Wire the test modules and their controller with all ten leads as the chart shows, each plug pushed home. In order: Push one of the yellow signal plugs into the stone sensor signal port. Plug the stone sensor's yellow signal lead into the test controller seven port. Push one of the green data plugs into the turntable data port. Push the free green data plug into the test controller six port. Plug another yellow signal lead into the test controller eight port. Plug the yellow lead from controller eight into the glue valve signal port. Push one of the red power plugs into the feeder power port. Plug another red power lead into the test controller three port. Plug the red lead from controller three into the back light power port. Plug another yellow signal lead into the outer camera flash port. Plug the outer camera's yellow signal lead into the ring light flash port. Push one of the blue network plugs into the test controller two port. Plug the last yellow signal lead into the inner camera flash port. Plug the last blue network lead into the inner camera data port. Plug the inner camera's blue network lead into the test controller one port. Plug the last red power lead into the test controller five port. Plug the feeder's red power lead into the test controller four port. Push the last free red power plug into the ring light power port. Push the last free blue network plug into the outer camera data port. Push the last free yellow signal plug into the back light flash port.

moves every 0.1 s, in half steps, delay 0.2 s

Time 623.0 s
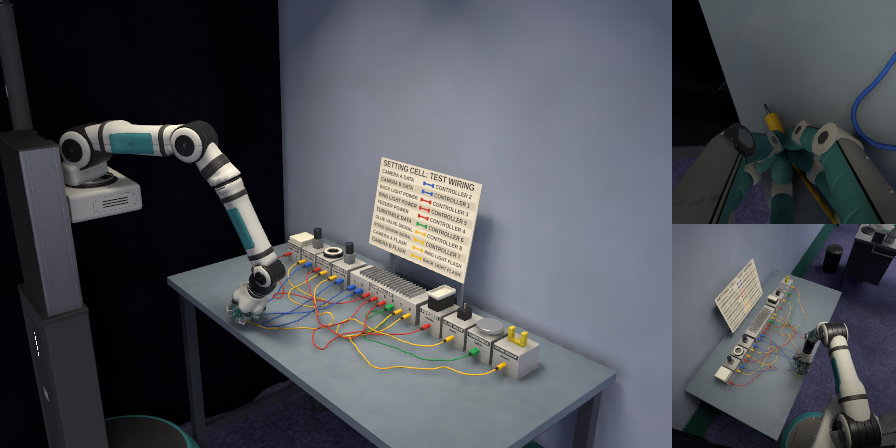C520 R427729675455577546553564444006t500489646i512495647m508508645r492508645l488496647e406593662

R496502501t500505497i492503495m495497497r505497497l508503495
Rt500506497r505496497
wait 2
R496500501
R496496501
R496492501t500499500i500501500m499503501r500503501l500501500
R496484501t500503498i494502497m496499498r503498498l505502497
R496474501t500505498i492503496m495496497r505496497l508503496
R498460501t500505498
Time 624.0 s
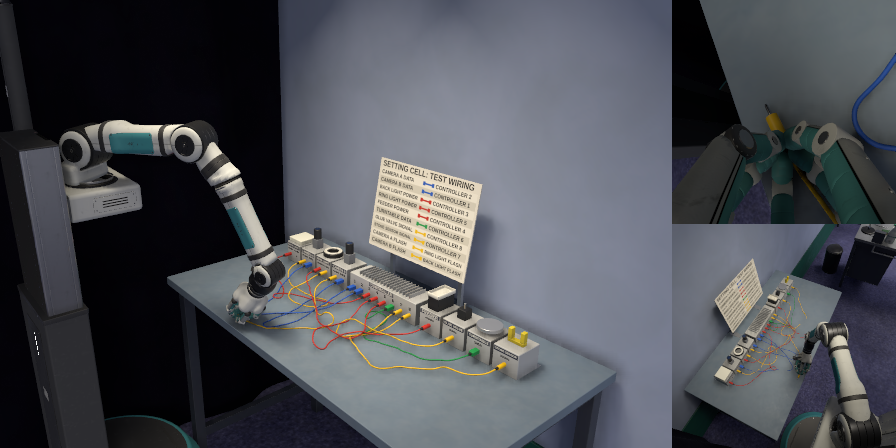C520 R427728675455577546553564444006t500490646i512496647m508508645r492508646l488496646e406592662

R498454501t500504498
R498468501r505495497
Rt500504498
R498498501
Rr505495496
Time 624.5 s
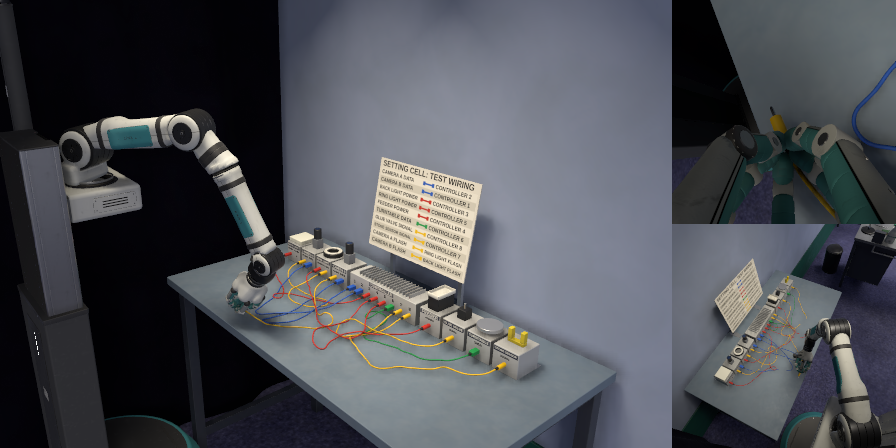C520 R427720675456577546553564444006t500491646i511497646m508509646r492509646l489497646e405584663

Rt500499500i498500499m499500500r501499499l502500499
R496498501t500503498i493502496m495496497r504495497l507502496
R491492513t500504497i492502495m495495496r505494496l508502495
R484484530500504500500
R476476553502506499500t500504498l508502496
